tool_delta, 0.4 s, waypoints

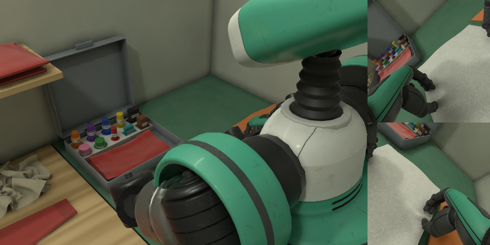R 249 773 996, 0 100 1, -72 -1 69, 16, tips 15 32 123, 23 63 125, 6 63 124, -10 40 64, -21 39 59. L 86 772 860, -1 100 3, 60 3 -80, 28, tips 14 -19 125, 24 -60 127, 7 -64 126, -10 -41 66, -21 -39 59. Base. Camera 789, 0 56 83, 100 0 0

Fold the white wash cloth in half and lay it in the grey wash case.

R499498503500500500484t503527490i498481494m499486495r500500496l501501496 L500502506501500500472t504461487i496520491m499518492r500500496l501500497 B500500500
